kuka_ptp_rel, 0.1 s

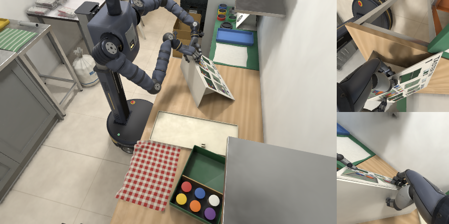R joints 41 -6 -65 107 -16 -104 59, 481 113 164, 32 2 -95, 95 3 32, 47, tips 14 20 124, 21 79 125, 4 85 125, -13 87 122, -28 83 109. L joints 58 72 -82 96 135 -48 144, 517 262 101, 63 -76 -17, 55 28 79, 0, tips 15 -39 124, 21 -51 126, 4 -52 125, -12 -52 122, -28 -51 109. Torso joints 700. Base. Camera 559 -943 1002, -13 58 -81, 97 23 0

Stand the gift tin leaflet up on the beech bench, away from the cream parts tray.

R: PTP_REL {A1 0.72, A2 0.19, A3 -0.63, A4 -0.16, A5 0.71, A6 -0.18, A7 0.89}
R: GRIP(32.6)
L: PTP_REL {A1 0.27, A2 -0.79, A3 0.14, A4 -1.45, A5 0.18, A6 -1.54, A7 -0.85}
